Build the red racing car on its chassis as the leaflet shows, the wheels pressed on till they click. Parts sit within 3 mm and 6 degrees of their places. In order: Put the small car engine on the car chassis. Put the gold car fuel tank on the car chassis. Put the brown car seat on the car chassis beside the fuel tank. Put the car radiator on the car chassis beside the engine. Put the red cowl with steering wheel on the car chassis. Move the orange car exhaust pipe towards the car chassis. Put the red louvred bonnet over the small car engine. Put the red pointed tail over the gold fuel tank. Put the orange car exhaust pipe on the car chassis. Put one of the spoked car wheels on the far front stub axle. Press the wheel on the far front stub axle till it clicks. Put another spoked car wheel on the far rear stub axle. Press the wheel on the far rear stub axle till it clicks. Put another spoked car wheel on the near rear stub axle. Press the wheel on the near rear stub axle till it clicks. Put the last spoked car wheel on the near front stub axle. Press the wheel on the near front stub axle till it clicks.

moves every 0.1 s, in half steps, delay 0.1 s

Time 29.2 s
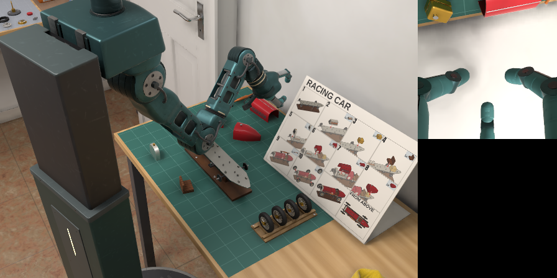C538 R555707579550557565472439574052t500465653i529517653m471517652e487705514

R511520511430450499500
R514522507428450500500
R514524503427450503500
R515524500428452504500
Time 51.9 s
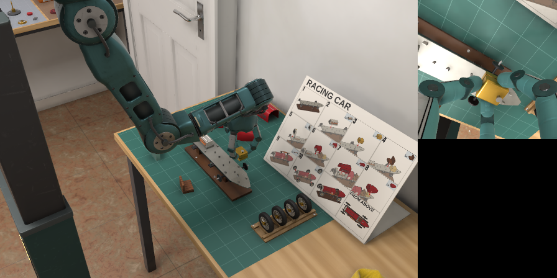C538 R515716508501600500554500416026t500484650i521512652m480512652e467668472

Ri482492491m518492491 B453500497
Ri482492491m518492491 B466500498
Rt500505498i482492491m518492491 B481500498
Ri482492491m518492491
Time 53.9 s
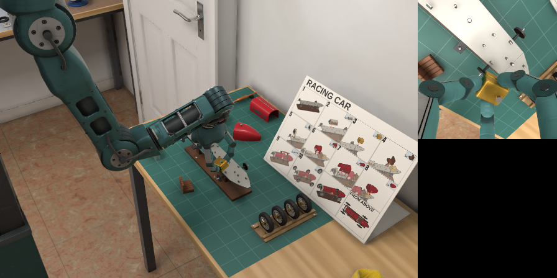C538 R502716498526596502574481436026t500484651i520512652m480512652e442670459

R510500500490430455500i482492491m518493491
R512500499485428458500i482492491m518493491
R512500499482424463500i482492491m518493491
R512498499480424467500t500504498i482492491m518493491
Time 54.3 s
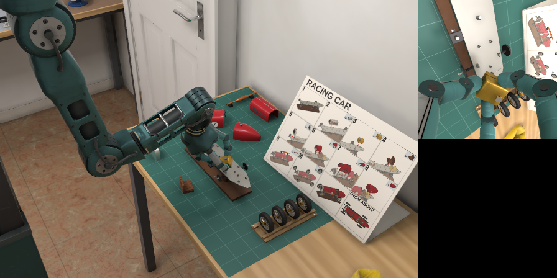C538 R505716498552584515585450481026t500484651i520512652m480512652e434672456

R513498500478422474500i482492491m519493491
R514498499474422477500i482492491m519493491
R514498499474422482500i482492491m519493491
R516498501472422486500i482492491m519493491
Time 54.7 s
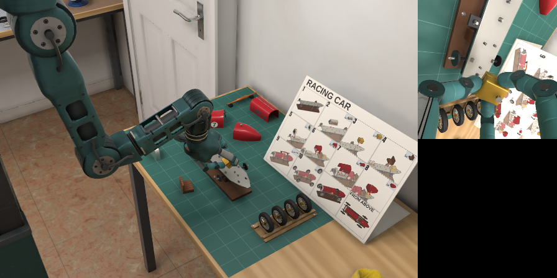C538 R508715498554578532569437536026t500483650i520512652m480512652e432672455

R516498501470422490500i482492491m519493491
R516500501467422493500i482492491m519493491
R516500501465422497500i482492491m519493491
R514502502463424501500i482492491m519493491
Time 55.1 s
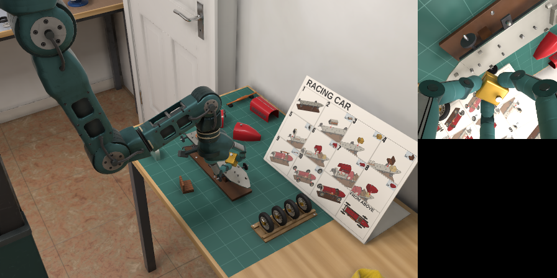C538 R511716498537583541531448579026t500483650i521512652m480512652e437671458

R515502503460426503500i482492491m519493491
R516504505458426507500i482492491m519493491
R514506505457430510500i482492491m519493491
R514508505459432512500i482492491m519493491
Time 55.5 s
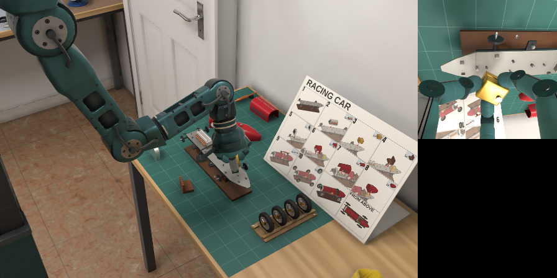C538 R514717499513595528483474595026t500483650i521512652m480512652e446668464

R511512504463444511500i482492491m519493491
R508516504469458509500i482492491m519493491
R504518502481474505500i482492491m519493491
R502516499491488502500i482492491m519493491
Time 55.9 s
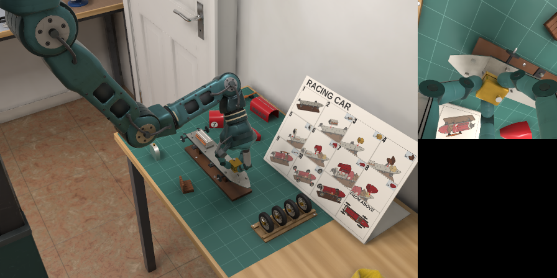C538 R516720499499600505449495586026t500484650i521512652m480512652e453663472

Ri482492491m519493491
R500502500i482492491m519493491
Ri482492491m519493491
Ri481492491m519493491
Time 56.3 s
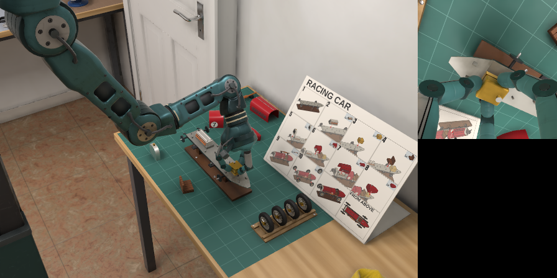C538 R516722499499600503447497585026t500484650i520512652m480512652e454663473

Ri481492491m519493491
R502500499i481492491m519493491
R502504496t500504499i481492491m519493491
R502506496i481492491m519493491
R500508500i481492491m519493491
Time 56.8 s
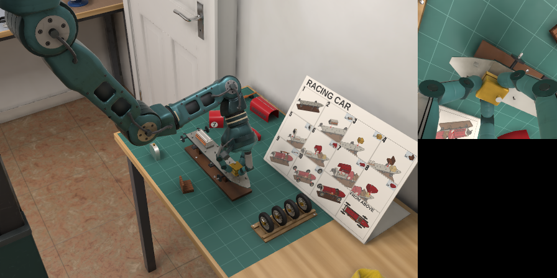C538 R516723498499600503447497585026t500483651i520512652m480512652e454663473

R500510500t500504498i481492491m519493491
R500510500500498500500i481492491m519493491
R498510501i481492491m519493491
R498506501i481492491m519493491
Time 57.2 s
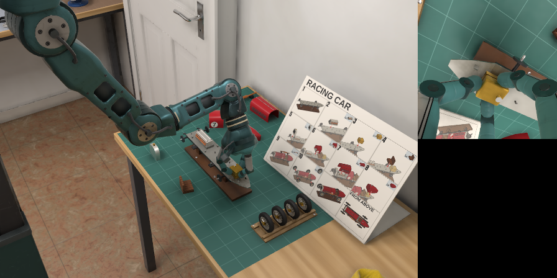C538 R517725498499600503446497584026t500483651i520512652m480512652e454663473

Ri481492491m519493491
Ri481492491m519493491
Ri481492491m519493491
R500502500t500503499i486494494m515495494
Rt500501499i495498498m505498498
R500500500t500499500i501500500m499500500
R500498500t500499500
Rt500498500i501501500m499501500
Rt500497500i502501500m498501500
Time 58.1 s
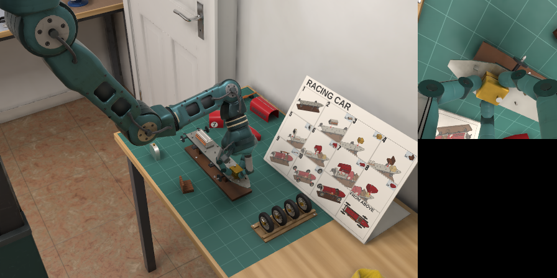C538 R516725498499600503446497584029t500482651i522513652m478513652e454663473

Rt500492501i505503500m495503500
Rt500487501i509505500m492505500
R500500500i506504500m494504500
Rt500492501i503501500m497501500
